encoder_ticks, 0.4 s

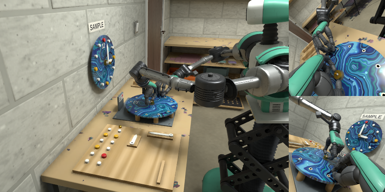R joints 71 53 -81 115 -149 12 -125, 513 14 57, 24 60 -76, 63 51 59, 0, tips 15 43 123, 22 52 126, 4 50 125, -13 52 122, -29 90 109. L joints 94 37 -87 72 120 -76 -72, 556 120 50, 1 2 -100, 20 98 2, 16, tips 18 -25 106, 17 -68 108, 6 -45 62, -10 -43 56, -22 -42 51. Torso joints 217. Base. Camera 349 1050 528, 23 -88 -42, -97 -25 0
2854,2653,1124,3354,351,2181,621,0,15,43,123,22,52,126,4,50,125,-13,52,122,-29,90,109,3123,2474,1056,2866,3416,1182,1231,16,18,-25,106,17,-68,108,6,-45,62,-10,-43,56,-22,-42,51,217,0,0,2048

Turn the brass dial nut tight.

2852,2650,1120,3348,352,2180,621,0,15,47,121,21,44,124,4,47,125,-13,51,121,-28,90,109,3208,2625,931,3159,3159,1502,1923,18,17,-24,106,17,-69,108,6,-44,68,-10,-41,59,-21,-40,54,217,0,0,2048
